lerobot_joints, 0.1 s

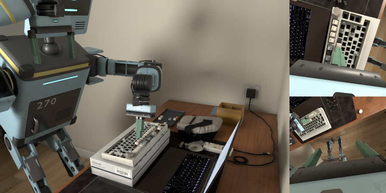R joints 157 32 -78 95 -53 115 -105, 401 -150 1216, 1 0 -100, 0 -100 0, 110. L joints 114 35 -84 103 -93 75 -13, 531 87 883, 11 -29 -95, -98 -18 -6, 0. Torso joints 360. Base. Camera 1073 -561 1319, -59 75 -31, 79 61 -2
{"right_j1.pos": 157.3, "right_j2.pos": 32.0, "right_j3.pos": -77.9, "right_j4.pos": 94.9, "right_j5.pos": -53.0, "right_j6.pos": 115.5, "right_j7.pos": -105.0, "right_grip.pos": 100, "left_j1.pos": 114.5, "left_j2.pos": 35.2, "left_j3.pos": -84.0, "left_j4.pos": 102.7, "left_j5.pos": -93.4, "left_j6.pos": 75.3, "left_j7.pos": -13.0, "left_grip.pos": 0, "t1.pos": 359.7, "forward.pos": 0.0, "left.pos": 0.0, "turn_left.pos": 0.0}

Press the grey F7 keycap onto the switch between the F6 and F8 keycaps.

{"right_j1.pos": 157.3, "right_j2.pos": 32.0, "right_j3.pos": -77.9, "right_j4.pos": 94.9, "right_j5.pos": -53.0, "right_j6.pos": 115.4, "right_j7.pos": -105.0, "right_grip.pos": 100, "left_j1.pos": 115.5, "left_j2.pos": 39.0, "left_j3.pos": -83.1, "left_j4.pos": 106.0, "left_j5.pos": -92.9, "left_j6.pos": 76.6, "left_j7.pos": -9.9, "left_grip.pos": 0, "t1.pos": 359.9, "forward.pos": -0.2, "left.pos": 0.0, "turn_left.pos": 0.0}
